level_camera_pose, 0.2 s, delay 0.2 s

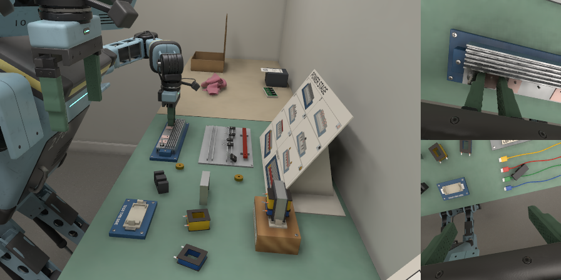R -184 179 463, 0 100 0, -7 0 -100, 110. L -119 480 1129, 0 100 0, -7 0 -100, 19. Base. Camera 523, 2 44 90, 100 -5 0
R454545366500600500493500400110 L470620532500600500493500400019 B500500500

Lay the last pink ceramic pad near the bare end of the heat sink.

L470619532500600500493500400034
